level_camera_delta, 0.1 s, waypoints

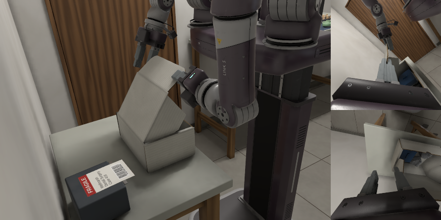R -101 285 895, -37 90 -23, 73 13 -67, 46. L 15 251 668, -47 0 88, 49 84 26, 2. Base. Camera 1346, -4 46 89, 100 8 0

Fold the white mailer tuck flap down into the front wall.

R509490468524449492520 L518547510460501575501 B500500500
